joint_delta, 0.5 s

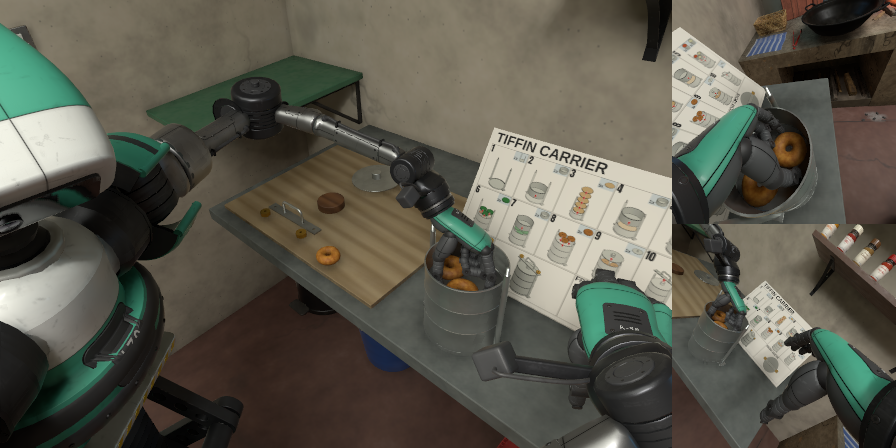R joints 84 7 -37 48 88 -75 -50, 651 38 278, 8 38 -92, 20 90 39, 96, tips 15 -12 123, 21 106 124, 4 106 125, -13 107 122, -28 104 102. L joints 108 72 -109 102 99 -40 19, 547 259 131, -7 -33 -94, -98 21 0, 39, tips 15 -10 124, 15 -83 125, 7 -44 73, -10 -42 62, -22 -40 56. Torso joints 234. Base. Camera 483 -313 706, -19 78 -60, 98 16 -10

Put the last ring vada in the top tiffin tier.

R500500500501500500500500t500500500i500500500r500500500 L528505513505510463506500t500500500i500500500m500500501r500500503l501501503 B500500500
